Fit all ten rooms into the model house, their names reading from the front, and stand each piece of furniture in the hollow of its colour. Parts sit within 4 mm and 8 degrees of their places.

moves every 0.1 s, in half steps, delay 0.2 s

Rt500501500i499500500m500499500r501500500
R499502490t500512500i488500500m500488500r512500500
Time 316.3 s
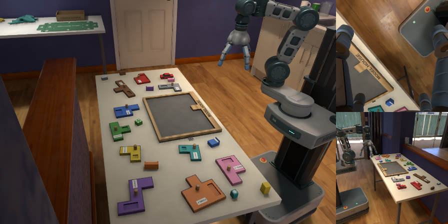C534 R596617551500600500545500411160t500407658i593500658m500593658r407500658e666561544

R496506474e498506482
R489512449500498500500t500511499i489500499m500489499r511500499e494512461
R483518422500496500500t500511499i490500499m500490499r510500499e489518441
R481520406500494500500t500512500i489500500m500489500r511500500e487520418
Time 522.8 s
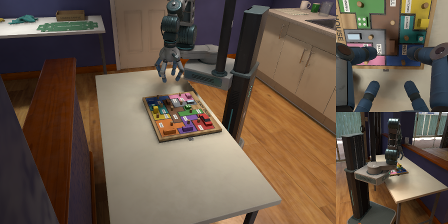C534 R511635539500600500411500546075t500453657i547500657m500547657r453500657e532535599

hold
hold
hold
hold
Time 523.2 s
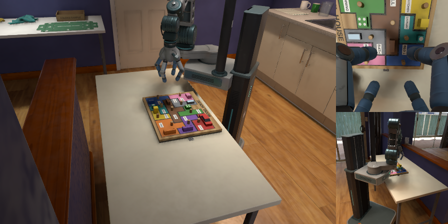C534 R511635539500600500411500546075t500453657i547500657m500547657r453500657e532535599

hold
hold
hold
hold
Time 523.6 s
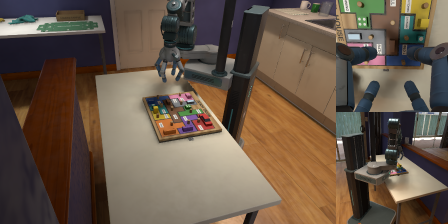C534 R511635539500600500411500546075t500453657i547500657m500547657r453500657e532535599

done
